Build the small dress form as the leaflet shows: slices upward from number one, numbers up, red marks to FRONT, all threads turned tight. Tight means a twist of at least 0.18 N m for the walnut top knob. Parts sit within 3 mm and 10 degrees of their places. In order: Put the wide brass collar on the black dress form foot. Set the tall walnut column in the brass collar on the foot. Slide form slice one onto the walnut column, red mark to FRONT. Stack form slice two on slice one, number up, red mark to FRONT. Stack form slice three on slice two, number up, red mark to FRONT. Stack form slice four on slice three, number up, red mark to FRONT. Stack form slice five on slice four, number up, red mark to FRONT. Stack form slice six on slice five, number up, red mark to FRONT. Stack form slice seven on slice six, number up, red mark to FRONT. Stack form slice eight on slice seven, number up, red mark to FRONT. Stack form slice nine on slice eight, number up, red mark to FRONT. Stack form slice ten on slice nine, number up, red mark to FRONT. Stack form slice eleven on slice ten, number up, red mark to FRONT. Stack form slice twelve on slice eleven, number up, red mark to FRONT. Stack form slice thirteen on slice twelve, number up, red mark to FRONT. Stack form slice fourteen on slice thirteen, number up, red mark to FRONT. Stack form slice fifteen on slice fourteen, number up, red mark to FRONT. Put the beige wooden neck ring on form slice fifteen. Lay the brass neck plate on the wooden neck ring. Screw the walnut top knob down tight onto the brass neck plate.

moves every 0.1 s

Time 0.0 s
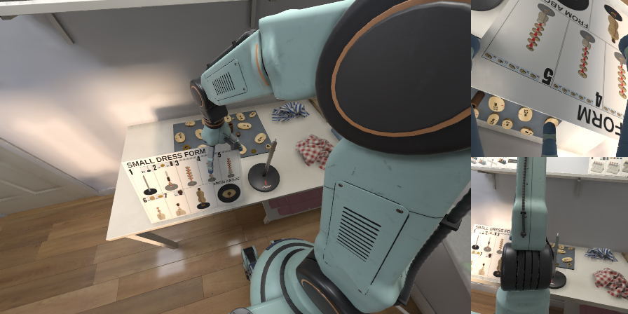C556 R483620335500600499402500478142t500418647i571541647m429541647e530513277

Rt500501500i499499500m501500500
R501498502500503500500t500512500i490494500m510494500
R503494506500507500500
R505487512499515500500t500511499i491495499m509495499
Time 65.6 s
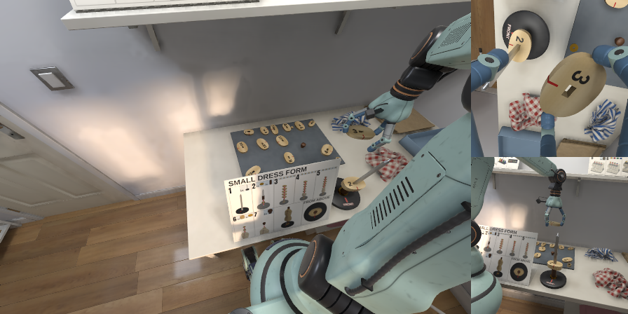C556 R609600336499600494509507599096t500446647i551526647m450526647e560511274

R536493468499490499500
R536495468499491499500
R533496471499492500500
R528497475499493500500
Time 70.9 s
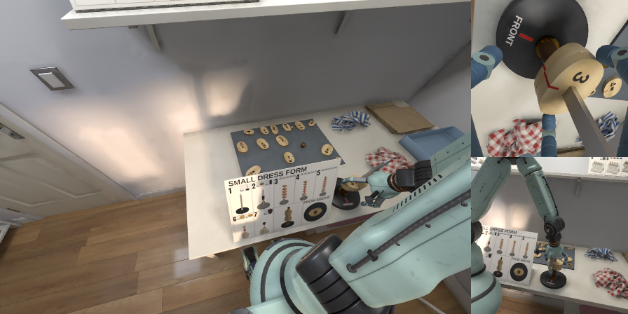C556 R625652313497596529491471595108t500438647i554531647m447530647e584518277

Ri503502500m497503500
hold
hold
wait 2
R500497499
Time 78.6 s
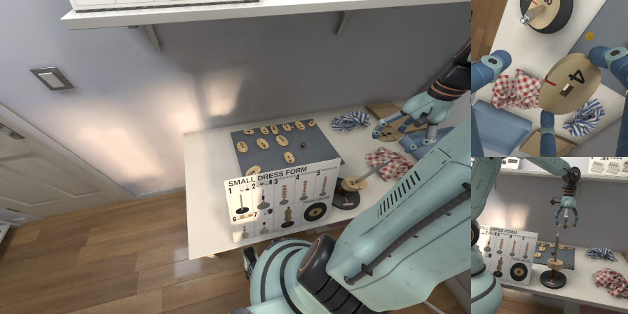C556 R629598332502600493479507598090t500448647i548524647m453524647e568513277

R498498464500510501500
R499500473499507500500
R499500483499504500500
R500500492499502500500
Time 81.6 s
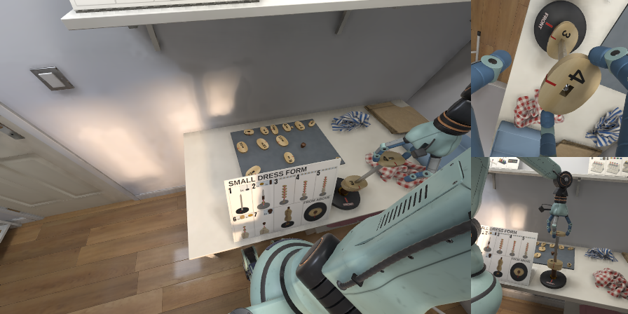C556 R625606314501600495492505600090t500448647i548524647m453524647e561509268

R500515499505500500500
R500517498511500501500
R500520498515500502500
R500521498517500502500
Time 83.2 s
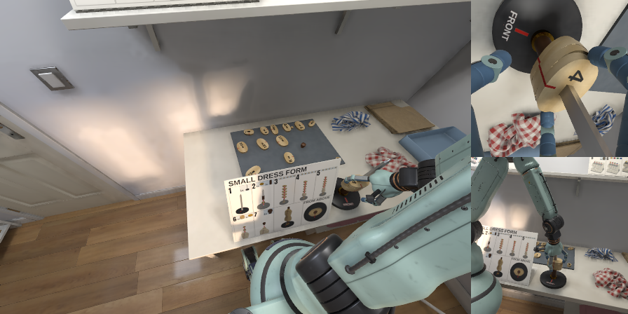C556 R625649314498595532492468594089t500448647i548524647m453524647e581517276

Rt500493500i502505500m498505500
R500500501t500490500i506507500m494507500
Ri506507500m494507500
hold
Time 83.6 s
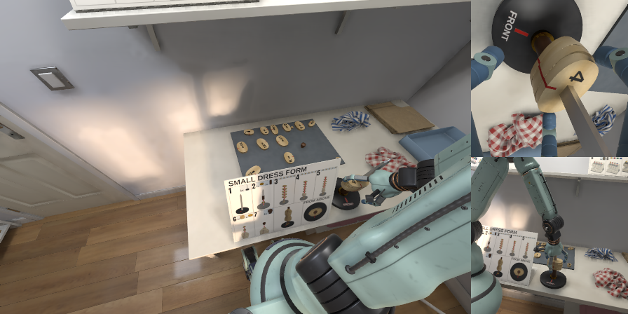C556 R625649314498595532493468594104t500440647i552530647m448530647e581517276

Ri502502500m498502500
hold
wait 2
R500498499
R500495497
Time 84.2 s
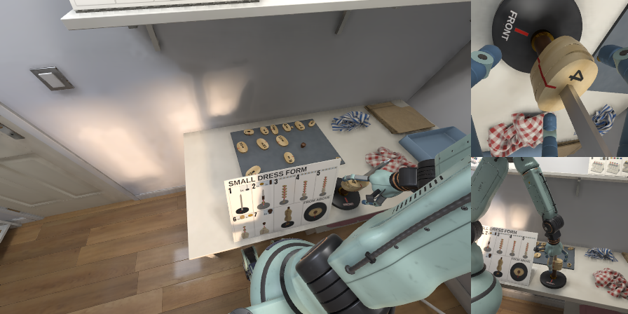C556 R625649314498595532493468594108t500438647i554532647m446532647e581517276

R501492491499500500500
R501490482498500500500
R502490472496500500500
R503491463494500500500
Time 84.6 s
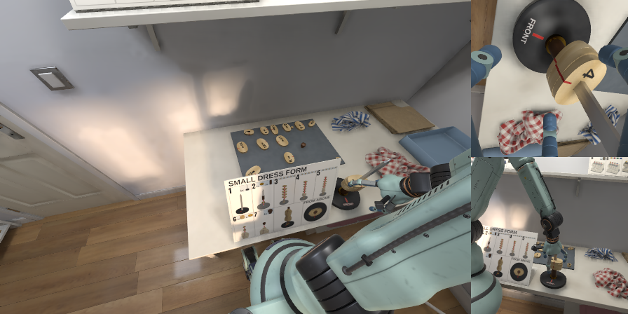C556 R625644304498596528492472596108t500438647i554532647m446532647e578514271

R504493458494500500500
R505493457494500499500
R507494465493498499500
R510494476492495499500t500505500i497498500m503498500
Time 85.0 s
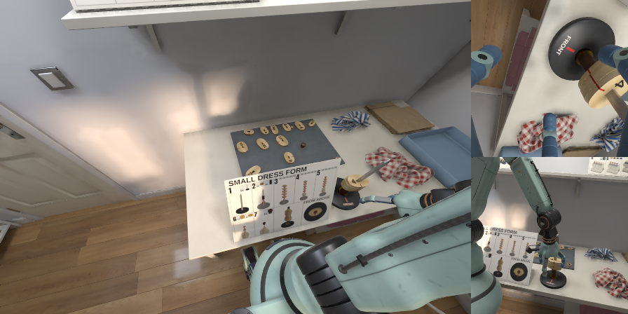C556 R628641288499598520490480598108t500438647i554532647m446531647e576511266

R517495497493492499500
R524496517493488499500
R530497535493485499500t500498500i500499500m499500500
R532497546494483498500t500501500i496497500m504497500
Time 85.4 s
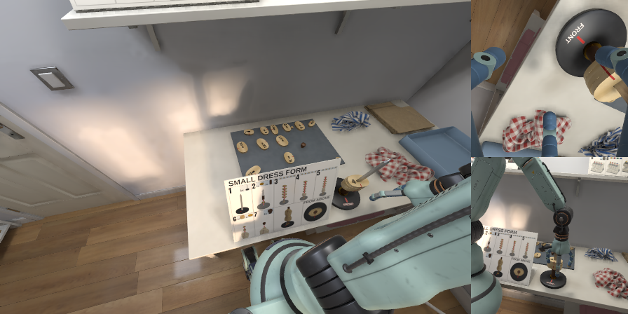C556 R639640297497600509471490595102t500442647i551530647m449530647e581514270

R533497551494481498500i498498500m502498500
R531498552494481497500t500502500i496498500m504498500
R524499551495481497500i499500500m500500499
R515500551496482496500t500502500i496498500m504498500
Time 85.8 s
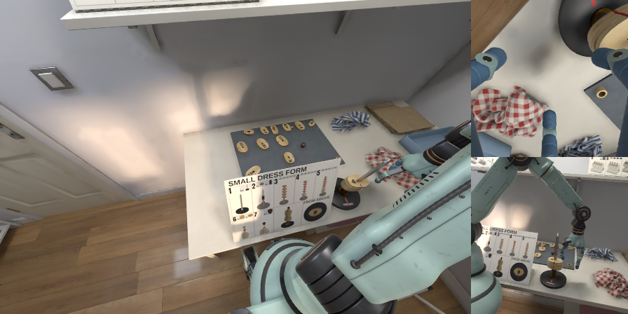C556 R651639319499600500445500583096t500443647i548528647m452528647e590523282

R501502552496481496500t500498500i500500499m499500500
R488504552496481496500t500500499i501501500
R480506553496481495500m498501500
R475507552497482495500
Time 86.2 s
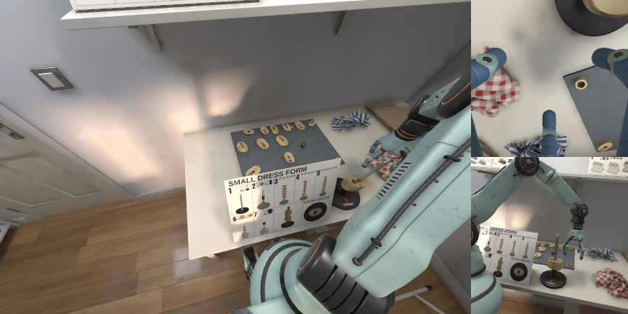C556 R646641341507600493424510564096t500444646i549528647m451528647e589530294

R472507551497482495500
R471508553497481495500
R472507553498481494500
R472508553498481494500
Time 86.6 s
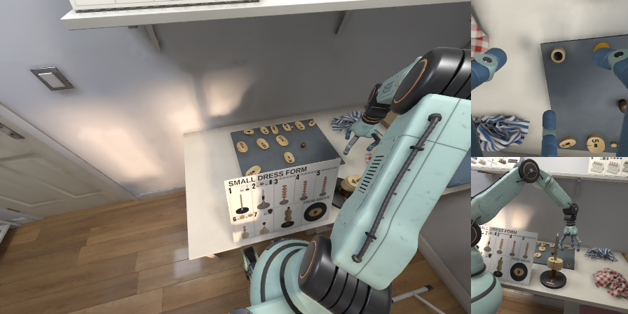C556 R634644364517598492410519539097t500444646i549528647m451528647e582536306

R474510552499482494500
R475512552499482494500
R477514553499481494500
R479516554500481494500
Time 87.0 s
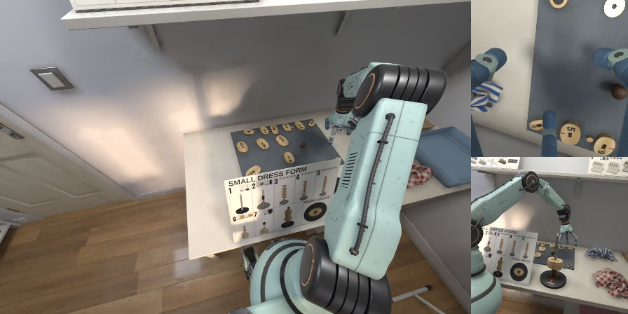C556 R625649385526596495405527516097t500444646i549528647m451528647e576547318

R480517554500481494500
R480517554501481494500
R480517553502481494500
R480517551502482494500
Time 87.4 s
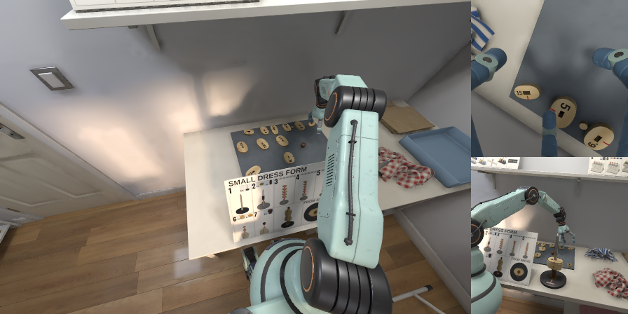C556 R615657411536593505408536485097t500444646i549528647m451528647e571564329

R480518548502481493500
R481518543502481494500
R482517535503483495500
R486514525503486495500
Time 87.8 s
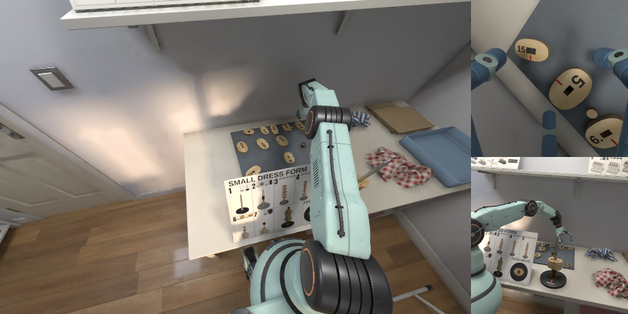C556 R607665428540590517418544463097t500444646i549528647m451528647e566583335

R490510517503490496500
R494507510502494498500
R498503504501497500500
hold
